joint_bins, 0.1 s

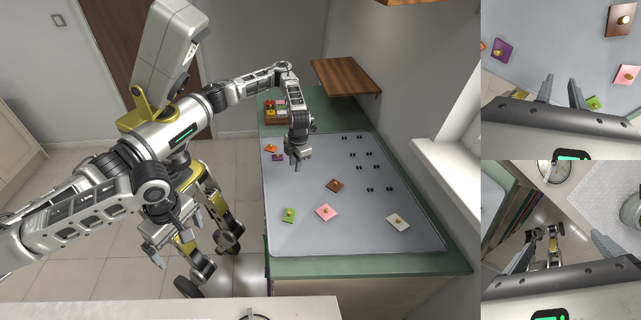R joints 130 65 -106 126 -64 97 -119, 320 -244 243, 0 0 -100, 0 -100 0, 110. L joints 98 66 -103 120 90 -84 111, 373 265 91, -1 0 -100, 84 -55 -1, 29. Torso joints 413. Base. Camera 634 -375 753, -47 57 -67, 82 57 -8

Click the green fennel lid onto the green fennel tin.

128 128 128 128 128 128 128 255 127 107 128 118 130 130 137 74 128 128 128 128
